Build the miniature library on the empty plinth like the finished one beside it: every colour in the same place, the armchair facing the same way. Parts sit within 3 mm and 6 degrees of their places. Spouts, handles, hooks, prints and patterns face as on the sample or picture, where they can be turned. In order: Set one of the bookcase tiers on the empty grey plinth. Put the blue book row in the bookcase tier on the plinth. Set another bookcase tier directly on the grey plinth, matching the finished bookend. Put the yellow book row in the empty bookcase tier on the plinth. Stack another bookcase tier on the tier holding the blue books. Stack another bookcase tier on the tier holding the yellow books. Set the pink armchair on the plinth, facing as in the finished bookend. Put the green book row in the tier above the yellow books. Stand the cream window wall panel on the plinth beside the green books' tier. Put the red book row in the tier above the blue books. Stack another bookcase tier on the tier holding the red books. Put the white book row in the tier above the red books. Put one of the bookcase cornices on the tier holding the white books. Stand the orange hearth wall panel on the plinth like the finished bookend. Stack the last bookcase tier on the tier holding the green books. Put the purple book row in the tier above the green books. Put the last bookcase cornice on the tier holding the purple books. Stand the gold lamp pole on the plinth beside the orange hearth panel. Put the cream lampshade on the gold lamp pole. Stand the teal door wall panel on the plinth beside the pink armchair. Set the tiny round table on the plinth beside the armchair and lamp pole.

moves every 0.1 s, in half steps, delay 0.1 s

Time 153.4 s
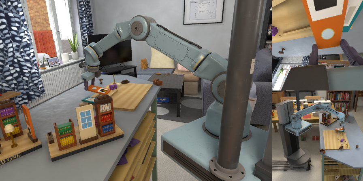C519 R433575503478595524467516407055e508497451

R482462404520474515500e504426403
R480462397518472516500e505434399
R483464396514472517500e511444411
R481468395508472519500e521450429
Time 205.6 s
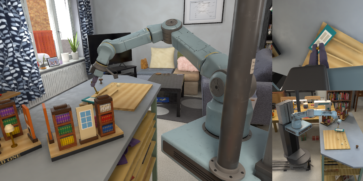C519 R440570478455589495462486591005e542506487

R489500402490464497500
R491500405488464498500
R491498405487464500500
R490500407487466500500
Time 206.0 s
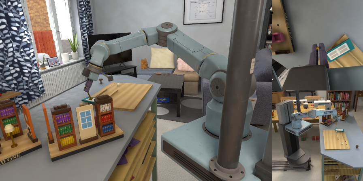C519 R438570456461589477438493578005e536510486

R490500407487466502500
R490500407485466501500e461540492
R490500407484466503500e457546490
R489502408484468505500
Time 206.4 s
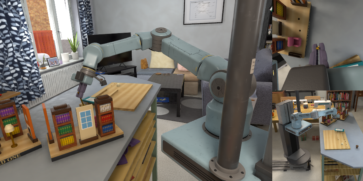C519 R435570433470585457418500557005e525519483

R492504407481468507500
R491508409481468507500
R490510413481470507500
R493516424485476508500
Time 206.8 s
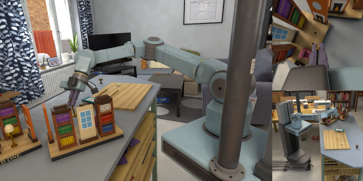C519 R433571413478577440407502536005e516529479

R494524441489484507500
R496528467492492504500e482538492
R498528487e492532499
R500518500e497516501
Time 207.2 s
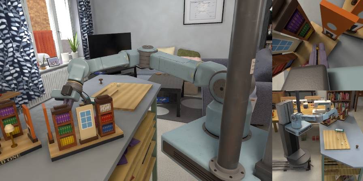C519 R432575402482571432403500525005e512536477

Re500502500
hold
hold
R498504499
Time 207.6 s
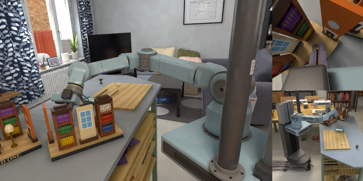C519 R432577402482571432403500526005e511538477

R497510497
R498512499
R500514500
R500514500
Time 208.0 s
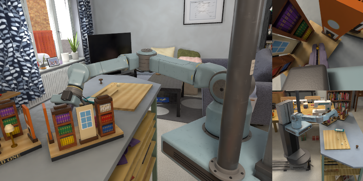C519 R432579402482571432403500526005e511539477

R500514500
R500508500
hold
hold
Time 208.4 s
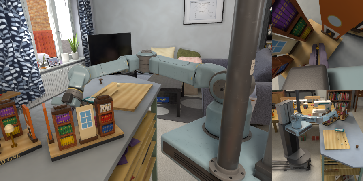C519 R432581402482571432403500526005e511540477

R500504500500500500511
hold
hold
hold
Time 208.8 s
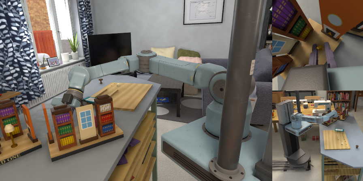C519 R432582402482571432403500526017e511540477

hold
hold
R502498501
R506494500
R507480504
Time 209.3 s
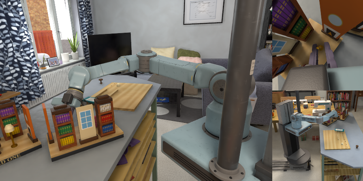C519 R432581402482571432403500526017e511540478

R503464509
R504454520501500498500e509476505
R507450532501504496517e516470509
R512460554504512493500e530464518
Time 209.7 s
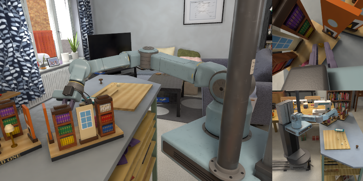C519 R433572406482571432404501527019e514534479

R515474578508520488500e541460524
R520488597512526483500e547460525
R521496605512528483500
R522500610511530485500
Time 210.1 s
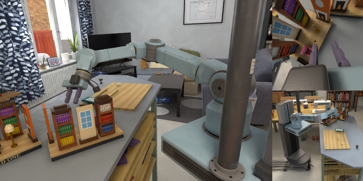C519 R438569426479578442411509544034e524526485

R521502612511530485500
R523504612511532485500
R522506610511532487500e545480518
R523508612510532488500
